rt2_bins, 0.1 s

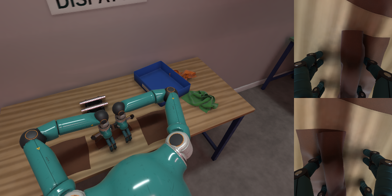R 411 -105 19, -1 -1 -100, -100 -9 1, 100, tips 0 -59 146, 12 58 147, -12 58 146. L 405 -3 21, -1 0 -100, 100 9 -1, 100, tips 0 59 146, 12 -57 147, -12 -58 147. Base. Camera -181 104 977, 58 -37 -72, -53 -85 1

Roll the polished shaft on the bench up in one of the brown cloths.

0 127 128 128 128 128 128 53 128 128 128 128 128 128 128 128 128 126 128 127 128 128 128 53 128 128 128 128 128 128 128 128 128 128 128 128
